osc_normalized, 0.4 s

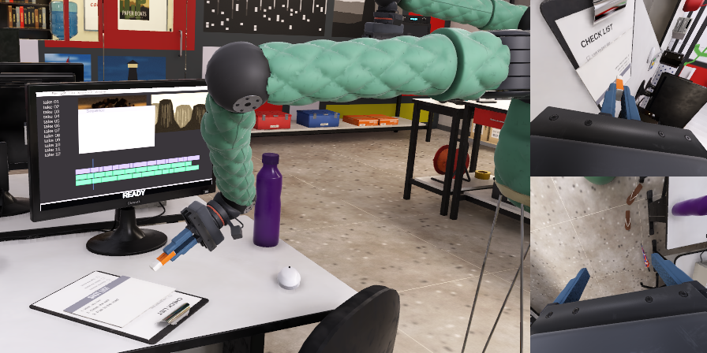R 702 58 1246, 0 0 -100, 0 100 0, 110. L 461 788 837, -12 84 -53, -7 53 85, 11. Camera -815 1244 1377, 85 -46 -25, -46 -89 5

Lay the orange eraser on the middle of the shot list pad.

[0.000, -0.002, 0.000, 0.000, 0.000, -0.001, -1.00, -0.065, 0.522, -0.055, 0.000, 0.000, -0.001, 1.00]
